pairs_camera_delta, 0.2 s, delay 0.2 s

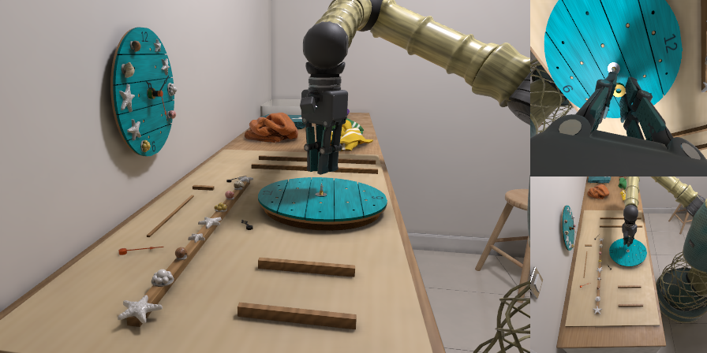R 118 -29 866, 1 96 28, -65 -21 73, 17. Base. Camera 317, -1 -96 -28

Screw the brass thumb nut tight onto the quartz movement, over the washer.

position x=+6 y=+15 z=-10 rotation rx=-0.3 ry=-7.9 rz=-2.4 grip=-8 | base forward=+0 left=+0 turn_left=+0.0
